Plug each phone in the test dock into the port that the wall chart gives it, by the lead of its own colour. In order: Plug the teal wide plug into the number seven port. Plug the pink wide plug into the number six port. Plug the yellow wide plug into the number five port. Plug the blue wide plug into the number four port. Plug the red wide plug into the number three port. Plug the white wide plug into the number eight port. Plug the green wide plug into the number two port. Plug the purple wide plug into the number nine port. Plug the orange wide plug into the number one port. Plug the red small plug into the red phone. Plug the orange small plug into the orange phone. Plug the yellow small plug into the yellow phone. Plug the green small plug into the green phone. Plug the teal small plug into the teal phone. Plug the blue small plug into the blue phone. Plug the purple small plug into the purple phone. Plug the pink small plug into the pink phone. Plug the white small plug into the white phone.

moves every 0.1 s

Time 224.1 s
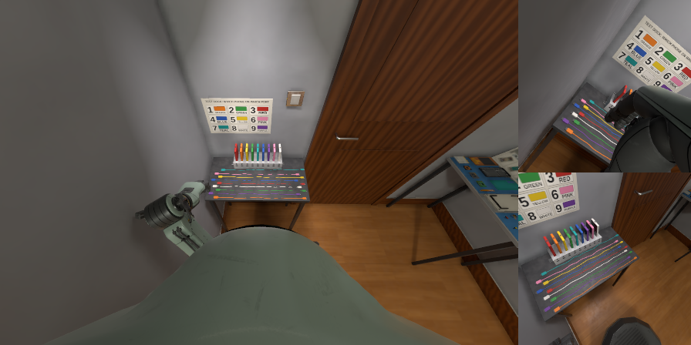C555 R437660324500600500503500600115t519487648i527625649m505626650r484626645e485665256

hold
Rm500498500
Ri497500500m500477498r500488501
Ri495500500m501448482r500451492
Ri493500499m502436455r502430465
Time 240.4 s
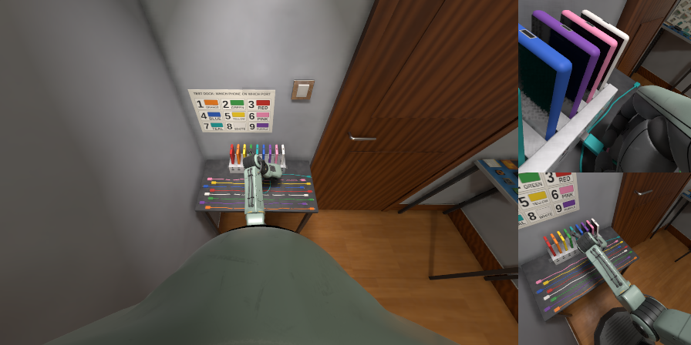C555 R516710391490598518598507518001t522541629i524569631m508554576r486552568e497658285

hold
hold
hold
hold
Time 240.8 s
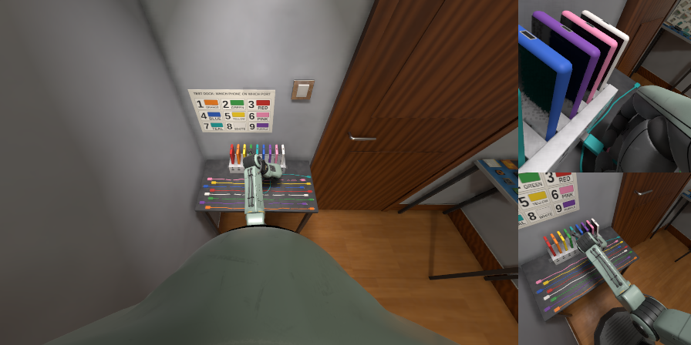C555 R516710391490598518598507518001t522541629i524569631m508554576r486552568e497658285

R499500504t502513494i502489494m500499501r500499501
R499500507t503519490i503484490
R499499509i504483490
R498498510t505520489i503482489r500500499
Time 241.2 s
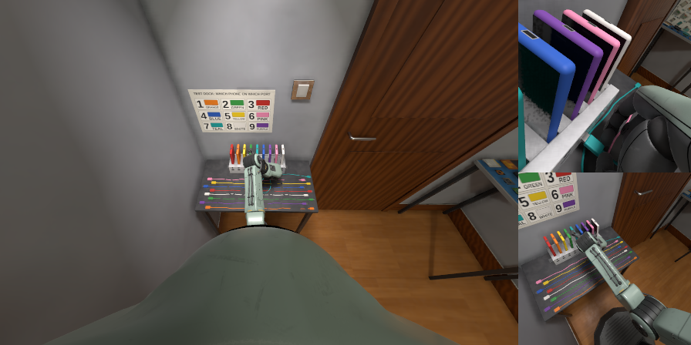C555 R516710392490598517598507518001t520541629i526570631m508553577r486551568e497658287

R497498511m500501499
R497498511
hold
hold
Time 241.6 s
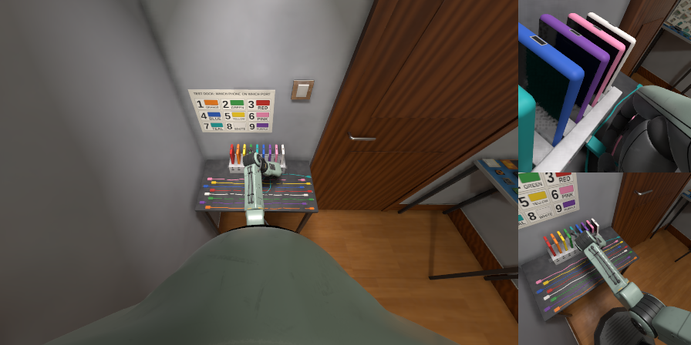C555 R516710394490598517598507517001t518542629i524569631m508554576r486551567e496657289

hold
R498498506
Rt505515492i503486492
R499500503t502505498i501495498
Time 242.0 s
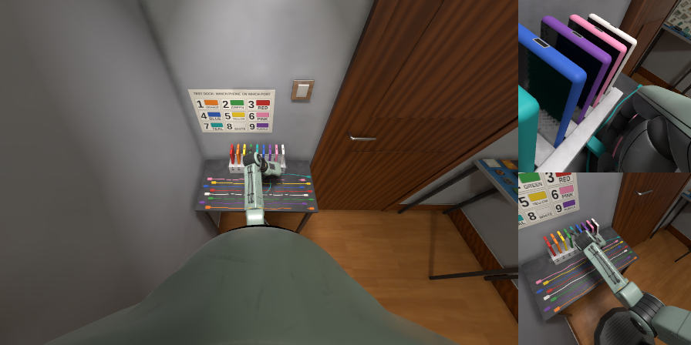C555 R516710394490598517598507517001t518541629i524569631m508554576r486551567e496657289

R500500499t500499500i500501500
R500499495
R500496492t500499500
R499488491t500498500i500502500
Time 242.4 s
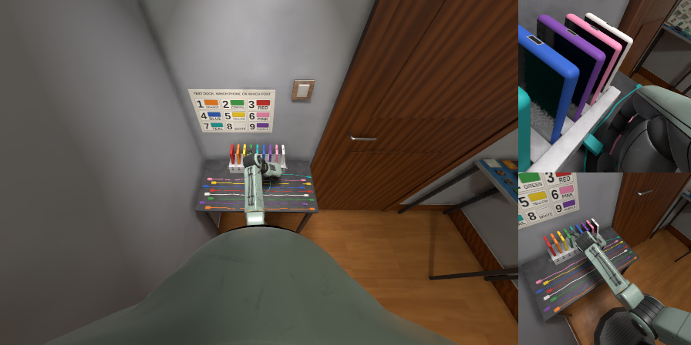C555 R516709391490598518598507518003t519541629i524570631m508554576r486551567e497658285

R498479491500499500500t500497500i499504500m500499502r500499502
R491477487499495499500t502498500i500503500m500499506r500499506
R482480483499490499500t503500499i500501499m500500507
R475486485500486499500t503498499i500503499m500500507r501499507
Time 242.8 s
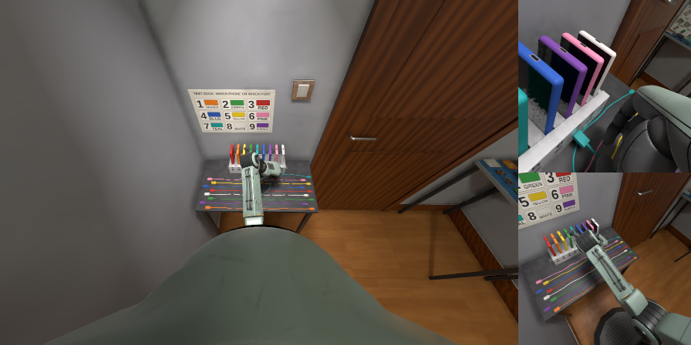C555 R512700386490598517596506526006t520538629i524574631m508553581r486550572e496660280

R471492488500484499500t501497499i499504499m500500507r501499506
R470497493499482500500t501497500m500499506r501499505
R471500499499482501500r500499503
R472501501500482502500
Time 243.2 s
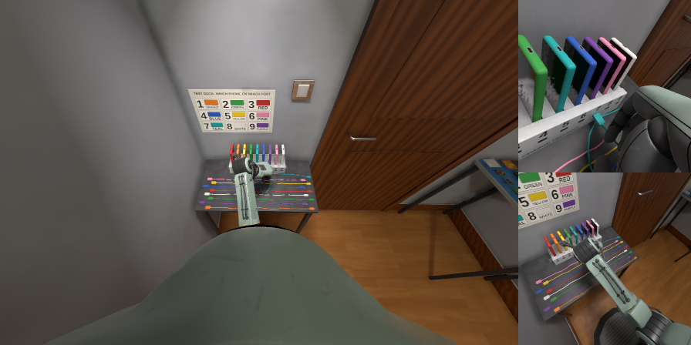C555 R499698383486598513587505550010t522536628i523577630m508553588r487549579e494662274

R471500501501482502500m500500501
R471500500500482501500r500500501
R471500500500482501500
R471501501501482502500
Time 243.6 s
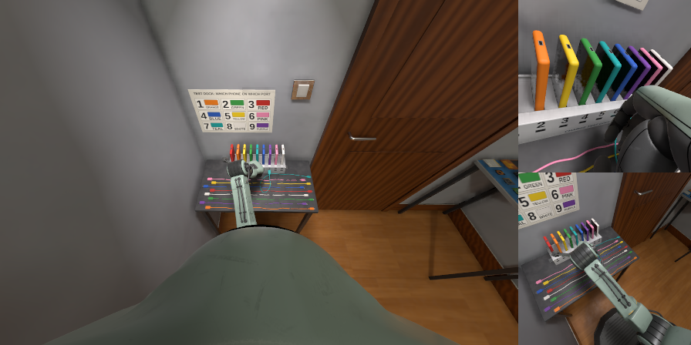C555 R486698383482598509569506572011t522535629i523578630m508553589r487548580e494663272

R471501501501483502500
R472500501500483502500
R471500501500482501500
R471500501500482501500
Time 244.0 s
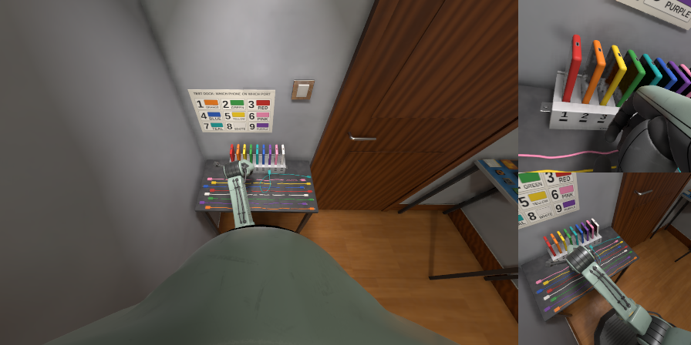C555 R473698383479598504547507588011t522535629i523578630m508553589r487548580e493663271

R471500501501482502500
R472500501501482502500
R471500500500483502500
R471500500500483502500
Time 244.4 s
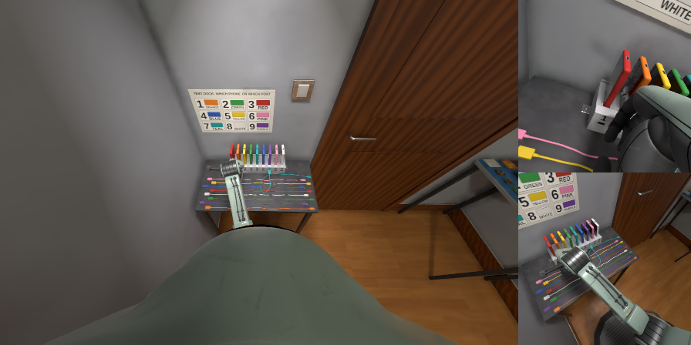C555 R459698383477597498522507597011t522535629i523578630m508553589r487548580e491662273

R471501501500482501500
R470502503500482501500
R469504504500483502500
R470508507501487502500
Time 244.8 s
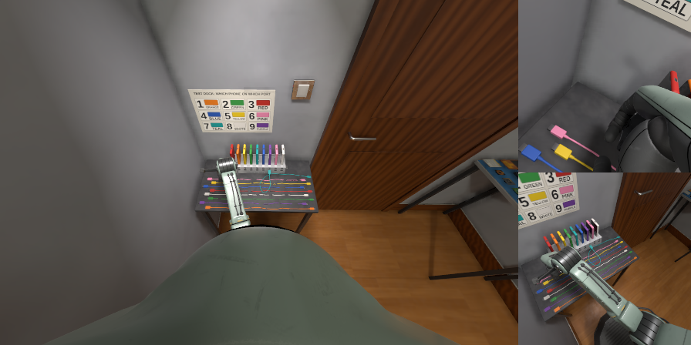C555 R446699384477597492494507600011t522535629i523578630m508553589r487548580e489660278

R473513510501491501500
R477517513500495501500
R482518514
R491512509
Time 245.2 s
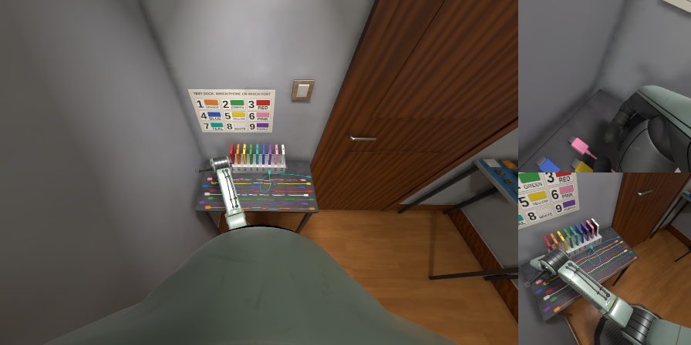C555 R435706389477597489485507599011t522535629i523578630m508553589r487548580e485657285

hold
hold
hold
hold
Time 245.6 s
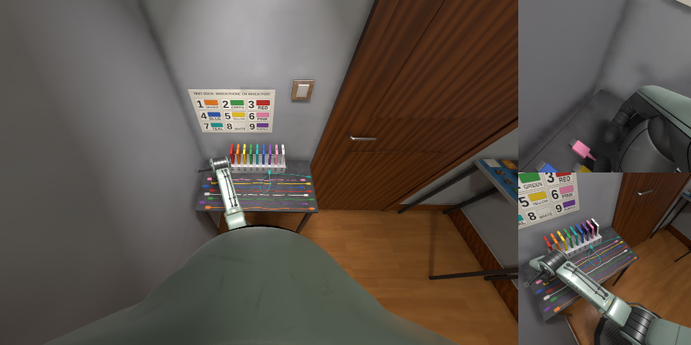C555 R435707390477597490485507599011t522535629i523578630m508553589r487548580e485657286

hold
hold
R500500500
hold
